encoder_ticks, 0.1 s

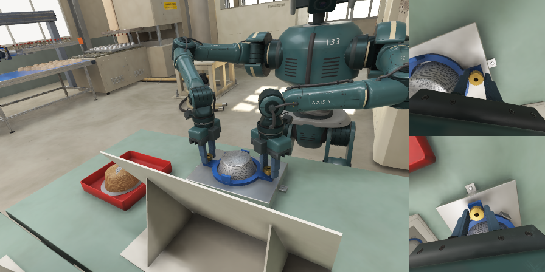R joints 108 44 -122 97 -79 69 144, 484 -239 60, 1 1 -100, -99 12 0, 33. L joints 85 6 -91 75 86 -87 -142, 484 -34 59, 0 -1 -100, 52 85 -1, 33. Torso joints 393. Base. Camera 1038 129 478, -74 -50 -45, -51 85 -11
3276,2550,656,3146,1152,2833,3681,33,3016,2113,1017,2898,3024,1056,429,33,393,0,0,2048

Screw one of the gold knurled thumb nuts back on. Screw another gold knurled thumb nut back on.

3276,2550,653,3144,1157,2828,3707,44,3014,2114,1015,2899,3024,1057,394,43,393,0,0,2048
